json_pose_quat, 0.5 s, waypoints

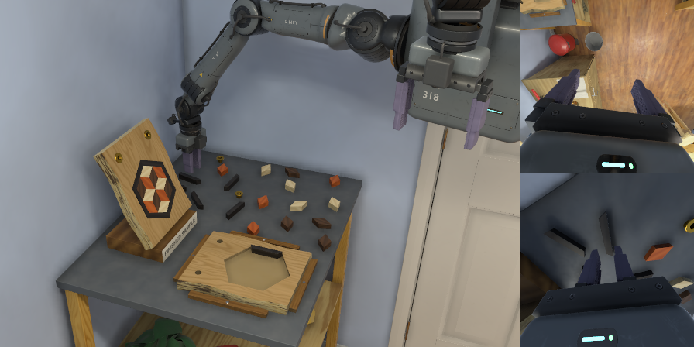R 63 -789 910, 0 1 -100, -100 -3 0, 28. L 530 72 1472, 0 0 -100, 0 100 0, 94. Base. Camera 1312 288 1839, -72 -48 -50, -56 83 2
{"right": {"position": [0.063, -0.789, 0.910], "rotation": [0.003, -0.716, 0.698, 0.004], "gripper": 0.028}, "left": {"position": [0.530, 0.072, 1.472], "rotation": [0.001, 0.000, 1.000, -0.001], "gripper": 0.094}, "base": [0.000, 0.000, 0.000]}

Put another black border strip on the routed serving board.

{"right": {"position": [0.061, -0.793, 0.876], "rotation": [-0.002, -0.713, 0.701, -0.002]}}
